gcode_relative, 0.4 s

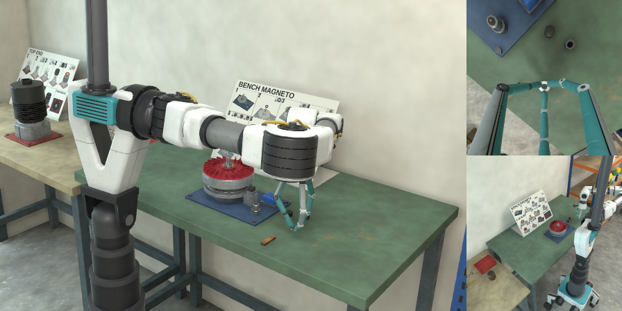R 249 -446 34, 0 0 -100, 19 -98 0, 14, tips 0 -12 199, 12 6 199, -12 7 199. Base. Camera -994 -1008 791, 79 48 -38, 53 -85 1

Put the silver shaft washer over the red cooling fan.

G91 G1 X27.2 Y78.3 Z56.4 A0.0 B0.0 C0.0 S0.0
